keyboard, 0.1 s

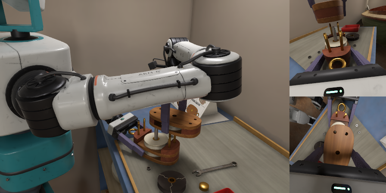R 104 393 723, 1 100 -1, 60 0 80, 99. L 24 519 773, 76 31 -57, -60 0 -80, 98. Base. Camera 552, 0 38 93, 100 -1 0

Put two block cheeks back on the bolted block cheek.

R> a16 r1 w11 x10 L> x10
